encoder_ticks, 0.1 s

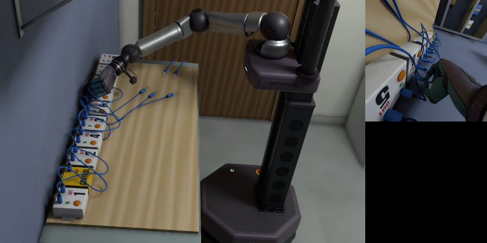R joints 33 104 85 70 -49 17 -130, 762 187 104, 88 21 -43, -23 97 0, 0, tips 17 38 106, 19 53 109, 7 43 65, -10 41 58, -21 40 52. Torso joints 795. Base. Camera 455 1613 1111, -4 -79 -61, -100 -1 7
2422,3232,3010,2849,1486,2241,571,0,17,38,106,19,53,109,7,43,65,-10,41,58,-21,40,52,795,0,0,2048

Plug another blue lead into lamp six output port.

2415,3252,3012,2833,1483,2244,555,0,21,61,89,25,29,89,7,44,63,-10,41,57,-21,41,52,795,0,0,2048
